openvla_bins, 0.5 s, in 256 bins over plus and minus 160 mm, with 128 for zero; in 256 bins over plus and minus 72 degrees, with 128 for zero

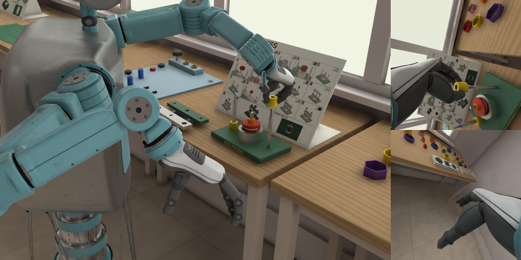R 10 141 815, -2 90 44, 99 8 -12, 96, tips 15 -12 123, 21 106 124, 4 106 125. L 226 -92 1372, -15 60 79, -92 20 -33, 20, tips 15 -29 124, 24 -64 125, 7 -64 125. Base. Camera 710, 1 -90 -44

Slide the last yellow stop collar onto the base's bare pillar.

128 128 128 128 128 128 255 128 128 128 128 128 128 128 128 128 128 137 133 127 128 128 14 128 128 128 128 128 128 128 128 128 128 128 128
